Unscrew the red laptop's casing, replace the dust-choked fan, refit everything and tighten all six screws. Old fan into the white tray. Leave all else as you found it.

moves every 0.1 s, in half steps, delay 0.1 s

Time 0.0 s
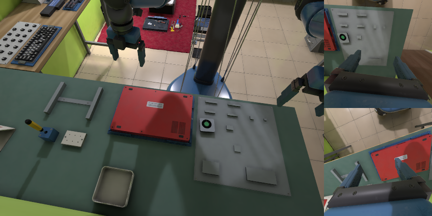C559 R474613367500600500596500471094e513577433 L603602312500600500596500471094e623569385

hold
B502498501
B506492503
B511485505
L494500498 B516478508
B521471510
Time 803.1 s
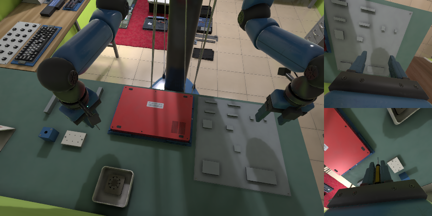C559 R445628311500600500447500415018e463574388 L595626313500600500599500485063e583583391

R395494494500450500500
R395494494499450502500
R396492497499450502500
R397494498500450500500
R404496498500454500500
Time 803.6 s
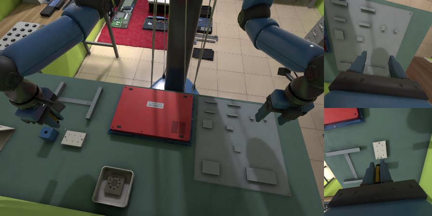C559 R413627309500600500497500400018e447565380 L595626313500600500599500485063e583583391

R419502498499460502500
R451518498499476502500
R481534499499490502500
R496546499
R500550500
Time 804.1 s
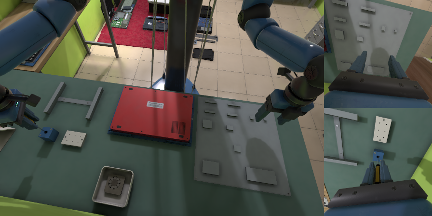C559 R398632309500600500522500402018e439557375 L595626313500600500599499485063e583583391

R500542500
R500530500
R500514500
hold
R500500500
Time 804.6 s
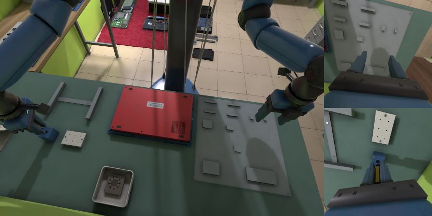C559 R398641309500600500522500402018e438555373 L595626313500600500599499485063e583583391

hold
R500500500500500500522
hold
hold
hold
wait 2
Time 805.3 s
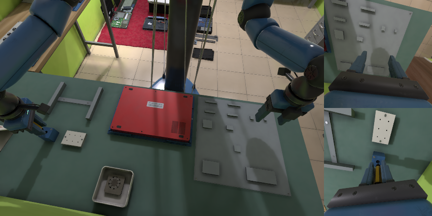C559 R398641309500600500522500402036e437554373 L595626313500600500599499485063e583583391

R500496500
R500470500
R499442502
R499420502
R502408501
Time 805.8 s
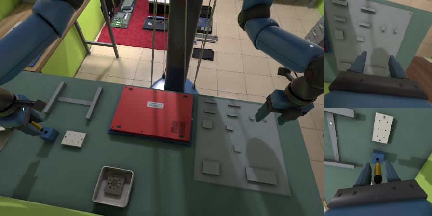C559 R398632309500600500522500402040e440559376 L595626313500600500599499485063e583583391

R502420501
R500440500
R500468500
hold
R500498500
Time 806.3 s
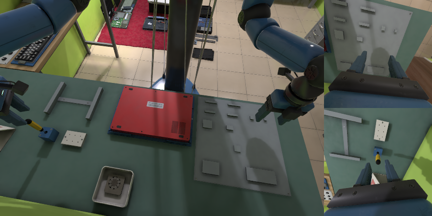C559 R398616309500600500522500402040e440560377 L595626313500600500599500485063e583583391

hold
hold
hold
hold
hold
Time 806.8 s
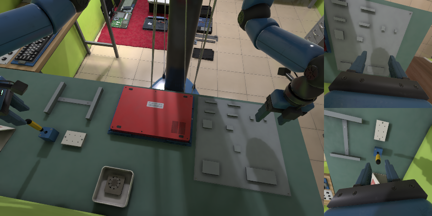C559 R398616309500600500522500402040e440560377 L595626313500600500599499485063e583583391

hold
hold
hold
hold
hold
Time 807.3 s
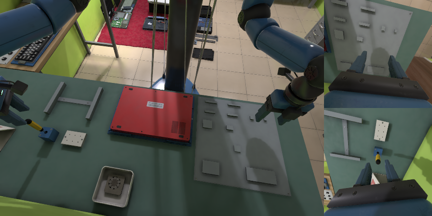C559 R398616309500600500522500402040e440560377 L595626313500600500599499485063e583583391

done
